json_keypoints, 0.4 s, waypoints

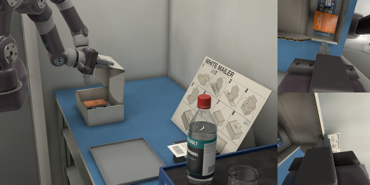R 488 118 1012, 94 12 -31, 31 1 95, 6. L 431 299 892, 1 -39 -92, -100 -1 -1, 0. Base. Camera 71 -1364 1494, 32 87 -37, 94 -35 -1
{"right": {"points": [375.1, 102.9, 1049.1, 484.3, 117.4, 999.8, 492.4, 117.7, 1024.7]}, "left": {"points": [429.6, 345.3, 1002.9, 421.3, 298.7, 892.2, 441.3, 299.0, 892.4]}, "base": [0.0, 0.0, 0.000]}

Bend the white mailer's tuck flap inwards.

{"right": {"points": [374.8, 103.2, 1047.3, 477.8, 117.6, 978.8, 498.3, 118.3, 1041.7]}, "left": {"points": [431.1, 347.0, 996.0, 422.7, 300.3, 885.3, 442.9, 300.6, 885.4]}}
